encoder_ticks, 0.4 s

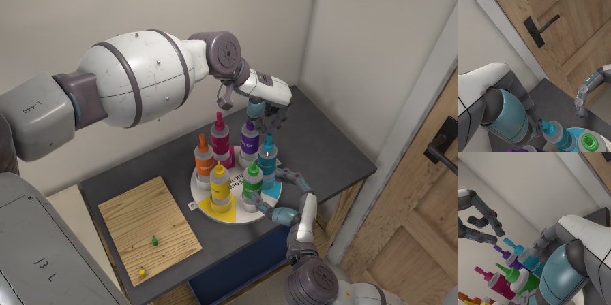R joints 23 16 -50 126 -56 -70 142, 580 45 962, 83 51 -20, 52 -85 -1, 63, tips 21 16 153, 34 99 154, 9 99 154. L joints 125 39 -113 98 126 -46 -45, 689 29 1054, -2 -1 -100, -4 100 0, 0, tips 21 -46 153, 24 -69 155, 9 -55 86. Torso joints 494. Base. Camera 129 215 1757, 58 -10 -81, -18 -98 -1
2314,2228,1474,3484,1412,1253,3667,63,21,16,153,34,99,154,9,99,154,3473,2486,767,3166,3484,1529,1537,0,21,-46,153,24,-69,155,9,-55,86,494,0,0,2048

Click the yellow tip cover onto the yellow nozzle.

2316,2227,1475,3485,1412,1252,3664,63,21,16,153,34,99,154,9,100,154,3536,2604,718,3279,3451,1549,1590,10,22,-36,153,23,-80,155,9,-54,93,492,0,0,2048
